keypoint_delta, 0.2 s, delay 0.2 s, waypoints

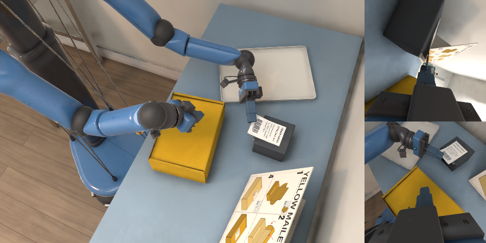R -36 916 512, 51 77 40, 61 0 -79, 0. L 144 1031 554, 5 23 -97, 16 -96 -22, 0. Base. Camera 1123, -8 88 47, 100 10 0

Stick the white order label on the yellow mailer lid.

R498501500504499498504499498 L500499498501499500500507503 B500500500
